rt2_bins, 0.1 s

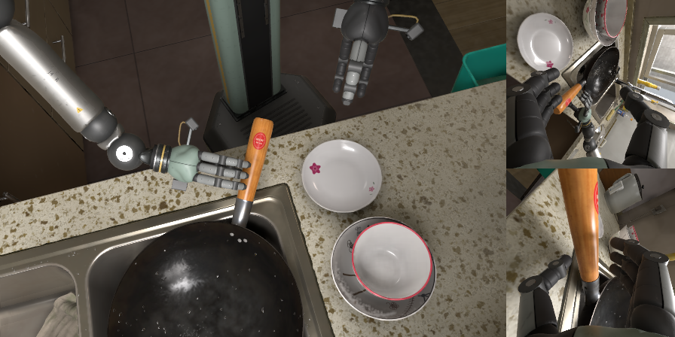R 437 -348 113, 61 74 -29, 49 -7 87, 58, tips 0 -38 145, 23 37 147, 0 37 147, -23 37 147. L 491 -126 302, 49 -55 -67, 45 -50 74, 90, tips 0 55 145, 23 -53 147, 0 -53 147, -23 -53 147. Camera 794 -476 978, -37 17 -91, 54 84 -6

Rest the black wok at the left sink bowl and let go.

0 121 119 138 128 128 128 105 128 126 128 128 129 128 128 130 128 128 129 128 128 128 128 128 128 128 72 128 128 128 128 128 128 128 128 128 128 128 128
